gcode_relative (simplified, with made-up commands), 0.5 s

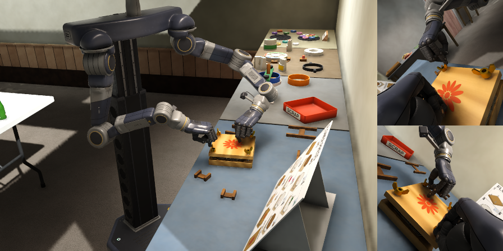R 415 49 933, 21 27 -94, 58 74 34, 0, tips 21 44 80, 18 45 123, 6 44 75, -10 40 66, -22 39 60. L 460 174 919, 0 -25 -97, -3 97 -25, 0, tips 21 -44 80, 19 -40 121, 6 -44 74, -10 -40 67, -22 -39 60. Base. Camera 1378 -848 1658, -70 57 -44, 65 76 -5

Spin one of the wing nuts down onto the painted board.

T1 G91 G1 X7.1 Y9.5 Z-0.4
T1 M100 (index) -0.6 3.4 1.4
T2 G91 G1 X0.6 Y-0.7 Z-0.3
